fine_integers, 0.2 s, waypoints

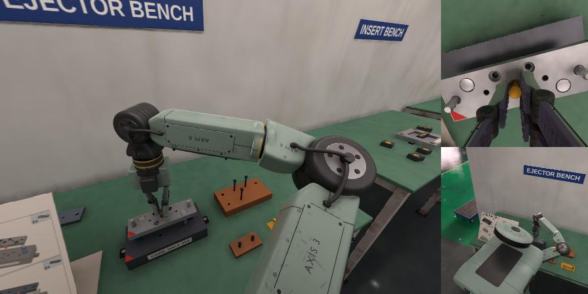R 591 46 126, 0 0 -100, -9 -100 0, 12. Base. Camera 243 -25 495, 84 -24 -49, -27 -96 0
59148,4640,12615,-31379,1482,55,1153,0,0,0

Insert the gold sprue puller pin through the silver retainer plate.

59132,4648,11589,-31370,1478,47,876,13,6,0
